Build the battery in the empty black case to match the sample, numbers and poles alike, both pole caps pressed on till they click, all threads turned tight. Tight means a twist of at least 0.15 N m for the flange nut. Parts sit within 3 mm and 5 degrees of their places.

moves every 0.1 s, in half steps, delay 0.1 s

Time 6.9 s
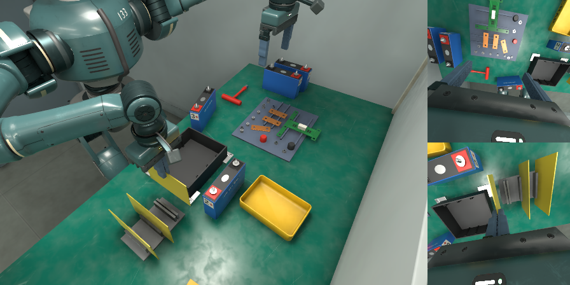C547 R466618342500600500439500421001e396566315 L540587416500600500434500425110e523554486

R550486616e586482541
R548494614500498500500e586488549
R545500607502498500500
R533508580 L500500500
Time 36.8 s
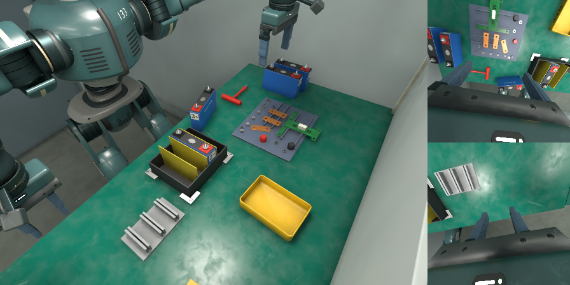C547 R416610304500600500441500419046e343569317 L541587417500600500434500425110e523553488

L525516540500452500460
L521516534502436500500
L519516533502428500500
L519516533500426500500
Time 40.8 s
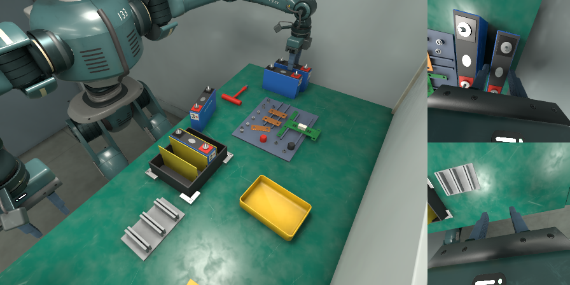C547 R417610305500600500441500419046e343568317 L576632476501600500561499579039e514570518

L500500500500500500490
L500500500500500500490
L500500498500500500490
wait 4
L500476500
L500448498
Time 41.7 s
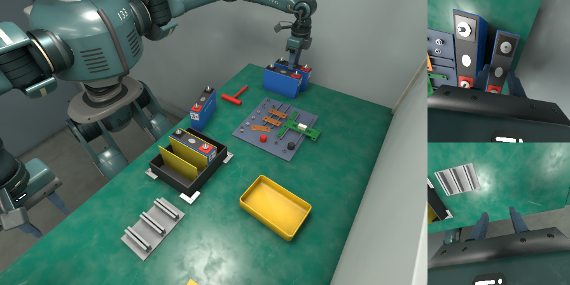C547 R417610305500600500441500419046e343568317 L576632476501600500561499579039e514570518

L500420496
L498398494
L491386487498502500500
L480386476498510500500
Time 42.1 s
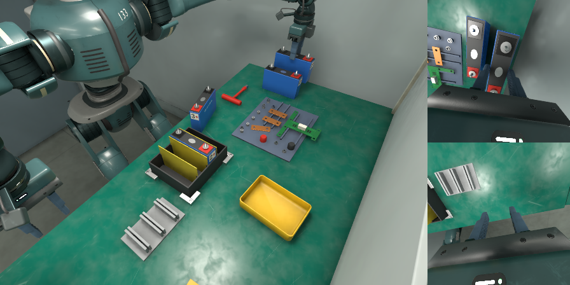C547 R417609305500600500441500419046e343568317 L576618476500600501561500579039e513568518

L460408459500538498500
L445436444500562498500e498480498
L432466433498572500500
L426484426498576500500
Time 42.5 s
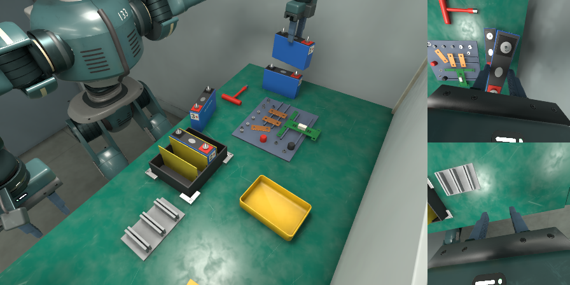C547 R417610305500600500441500419046e343568317 L568600468500600500580499561039e514564517

L423492424500574500500
L423492422500574502500
L423492422500574502500
L423492424498574500500
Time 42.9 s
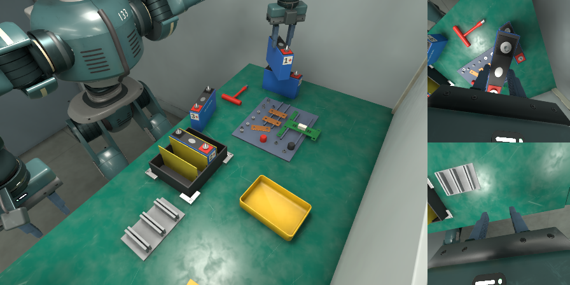C547 R417609305500600500441500419046e343568317 L552598452500600500600500507039e515563515

L421494424498574500500
L423494422500574500500e518478456
L423492422500574500500e520476446
L423492424498572500500e517478444
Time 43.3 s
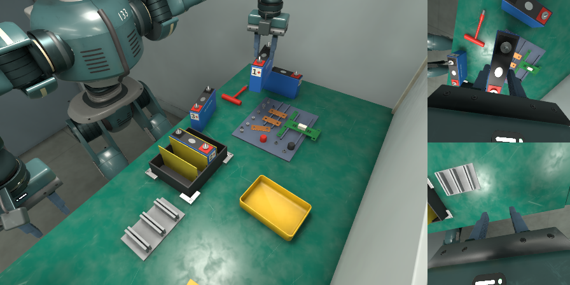C547 R417609305500600500441500419046e343568317 L535599435500600500587500451039e519560506

L424494426500572500500e517478434
L426492426500572500500e516480426
L425492424498574500500e513486421
L423492422498574502500e509484415
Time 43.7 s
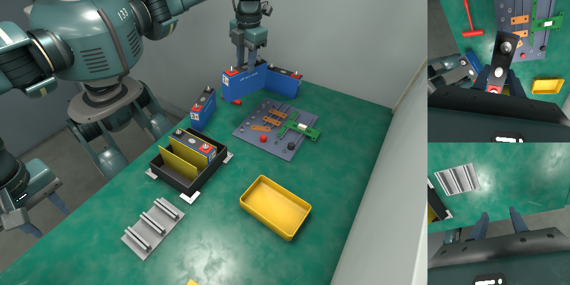C547 R417610305500600500441500419046e343568317 L519598418501600500548500412039e523556492

L423494424500572500500e505486411
L425494424500574500500e498486408
L428494426500572500500e492488408
L428494430498570500500e486492409
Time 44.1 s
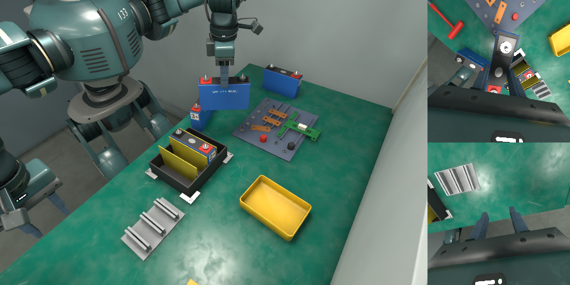C547 R417610305500600500441500419046e343568317 L502599401500600500491500400039e524553472

L436502437498566500500e485500421
L447514448500558500500e484504431
L467526467500534500500e490512457
L483530483e498514482
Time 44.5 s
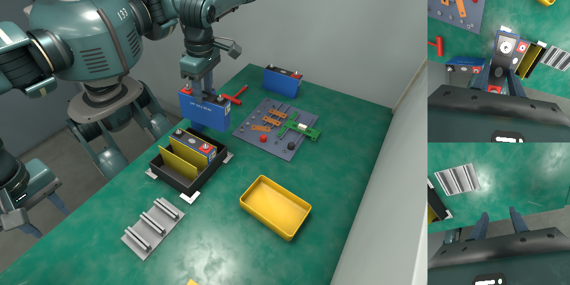C547 R417610305500600500441500419046e343568317 L488601386500600500444500417039e521553454

L494516497500500500500e499508492
L498500500
hold
hold
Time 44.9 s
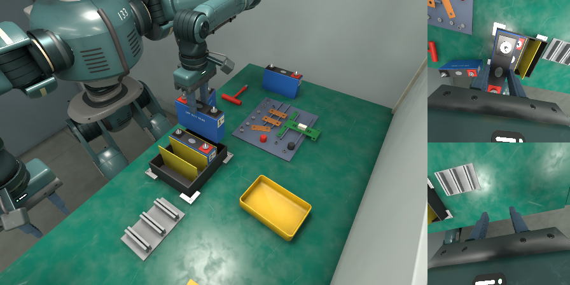C547 R417610305500600500441500419046e343568317 L486606384500600500440500420039e521556451

hold
hold
L500492502
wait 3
L498508500
L498524500498502498500
L498536502
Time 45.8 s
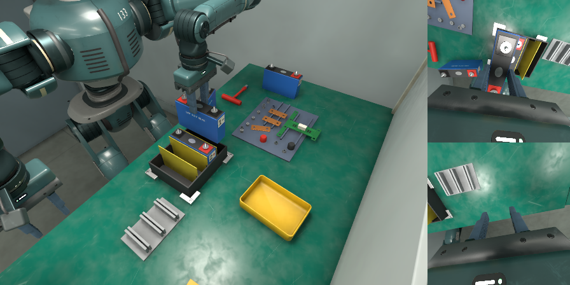C547 R417610305500600500441500419046e343568317 L486606384500600500440500420039e521556451

L498538502
L498530502
L500520500
L500522500
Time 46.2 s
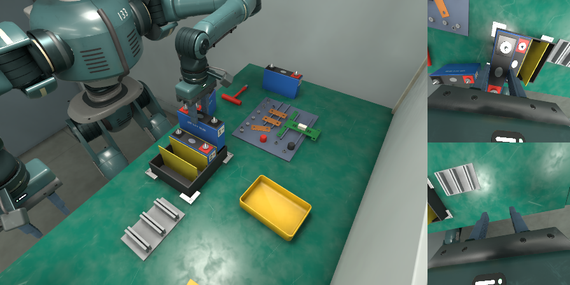C547 R417610305500600500441500419046e343568317 L486616384501600499440500420039e522561451

L500532500e499514494
L498538502e500512496
L498538502
L498528502
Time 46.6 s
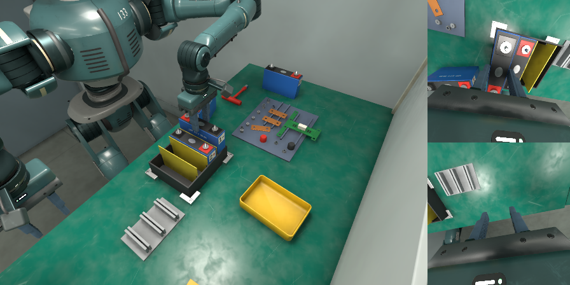C547 R417610305500600500441500419046e343568317 L486624384501600499440500420039e522564450

L500514500
hold
hold
hold
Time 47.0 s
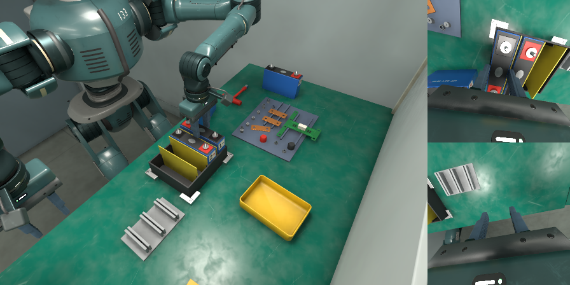C547 R417610305500600500441500419046e343568317 L486630384501600499440500420039e522567450

L500494500502500500507
hold
L500500500500500498510
L500500500500500498507
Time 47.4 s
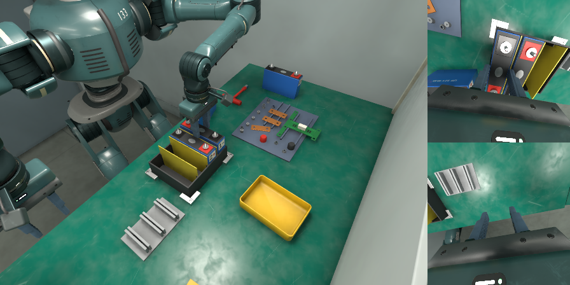C547 R417610305500600500441500419046e343568317 L486629384501600500440500420043e522567450

L498504502
hold
L498488502
L500462502
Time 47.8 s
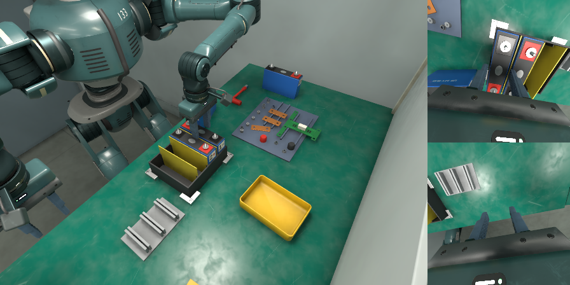C547 R417610305500600500441500419046e343568317 L486630384502600500440501420046e522567450

L513448513
L535450535
L548464550500490502510
L555478556500472502500
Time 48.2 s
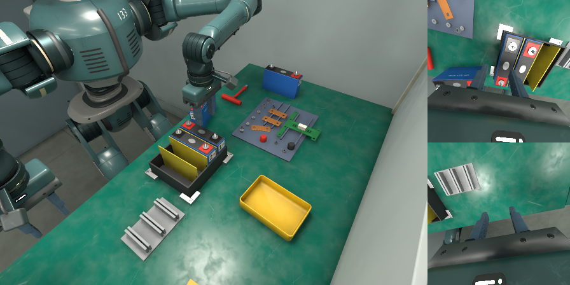C547 R417610305500600500441500419046e343568317 L491619389502600500440501420047e523562455

L553488552500452500500
L546494546502436500500e505492558
L542496545502426500500e503492556
L542498545502424500500e501496554
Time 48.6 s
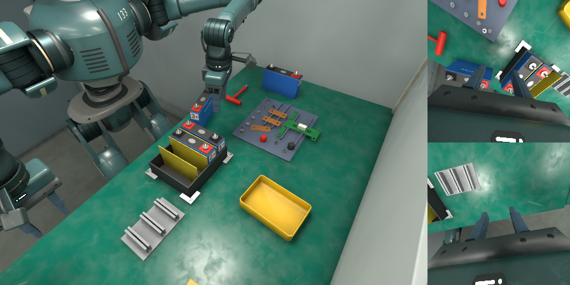C547 R417610305500600500441500419046e343568317 L502617401501600500477500403056e526561471

L548498548500422500500
L550498550500424500500
L553498554502426500500
L555500556502424500500
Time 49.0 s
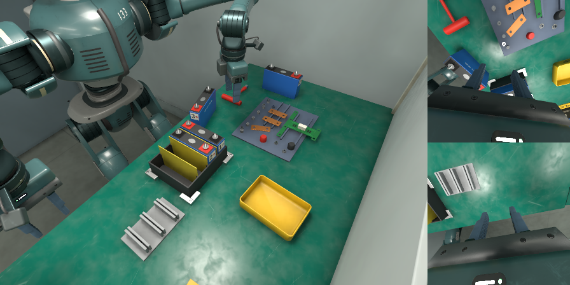C547 R417610305500600500441500419046e343568317 L512616412500600500535500406056e525561484

L557500559500424500500
L562500563500424500500
L564500565500424500500
L562502563502426500500e480504554
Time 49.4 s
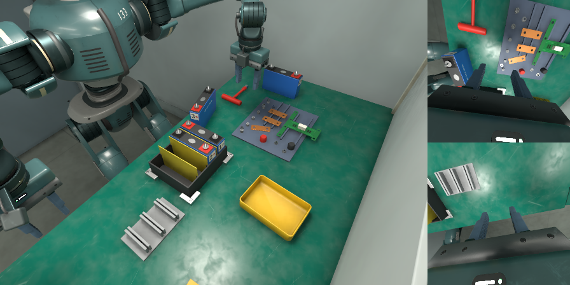C547 R417610305500600500441500419046e343568317 L525616425500600500581500442056e522564499

L561502561502424500500
L557502557500424500500
L553502556500426500500
L553502554502426500500
